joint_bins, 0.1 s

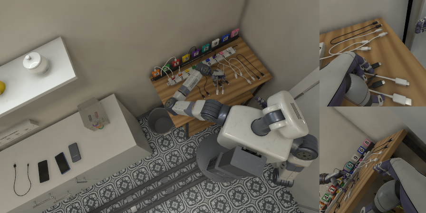R joints -25 12 -10 104 112 -45 -20, 346 -30 841, -3 100 2, 100 3 1, 96, tips 15 -12 123, 21 106 124, 4 106 125, -13 107 122, -28 104 102. L joints -2 45 -3 109 79 -71 -14, 418 250 849, -26 -35 -90, -82 58 0, 35, tips 15 -11 125, 15 -78 126, 7 -43 74, -10 -40 66, -21 -39 60. Torso joints 722. Base. Camera -270 212 2256, 23 25 -94, 42 -90 -13

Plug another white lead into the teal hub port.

128 128 128 128 128 128 128 255 128 128 128 128 128 128 128 128 128 128 128 128 128 128 128 128 128 128 128 128 128 127 56 128 127 128 128 131 128 128 128 128 128 128 128 128 128 128 128 128 128 128
